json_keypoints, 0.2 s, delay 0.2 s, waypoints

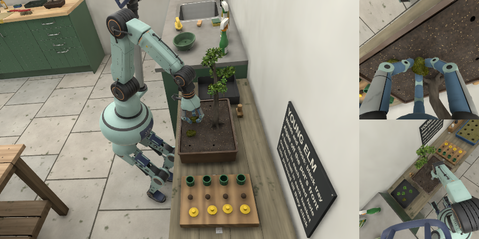R 381 -35 123, 7 3 -100, 59 80 6, 23, tips 0 -20 146, 17 10 146, -17 9 146. Base. Camera 772 -783 911, -39 62 -68, 89 43 -12
{"arm": {"points": [372.0, -37.9, 242.5, 367.9, -52.2, 121.5, 393.6, -17.3, 124.2], "thumb": [0.0, -20.1, 146.4], "index": [16.9, 9.8, 146.3], "middle": [-17.1, 9.4, 145.8]}, "base": [0.0, 0.0, 0.000]}

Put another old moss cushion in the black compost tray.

{"arm": {"points": [336.1, -0.2, 261.8, 336.4, -13.0, 140.9, 357.3, 20.7, 143.9], "thumb": [0.0, -18.6, 145.9], "index": [15.5, 9.0, 145.9], "middle": [-15.9, 9.3, 145.7]}}
